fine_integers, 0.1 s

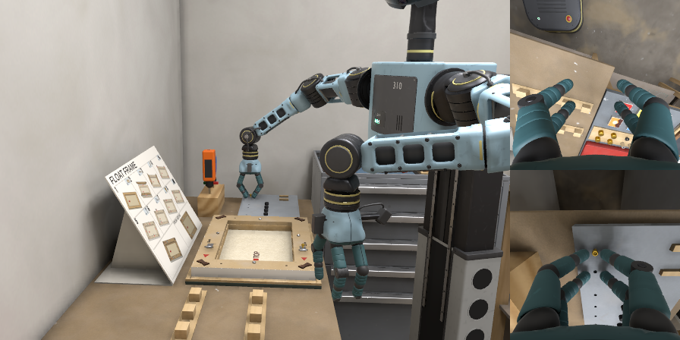R 309 -651 18, 0 4 -100, -96 29 1, 14, tips 19 -15 131, 19 15 131, -19 15 131, -19 -15 131. L 391 335 137, 0 0 -100, 0 100 0, 59, tips 18 38 131, 19 -38 131, -19 -38 131, -19 38 131. Base. Camera 716 1031 503, -24 -95 -22, -97 24 1
30936,-65052,1789,-18529,25008,489,1382,1870,-1517,13068,1857,1485,13113,-1857,1513,13099,-1857,-1503,13110,39099,33546,13693,-3,-31376,17,5923,1845,3767,13128,1857,-3776,13091,-1857,-3786,13079,-1857,3785,13085,0,0,0

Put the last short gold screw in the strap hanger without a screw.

30960,-64961,1272,-18531,25017,460,1345,1871,-1521,13066,1857,1495,13109,-1857,1522,13094,-1857,-1453,13118,39071,33554,13695,-3,-31375,16,5955,1845,3763,13132,1857,-3843,13095,-1857,-3821,13080,-1857,3820,13086,-10,-3,1
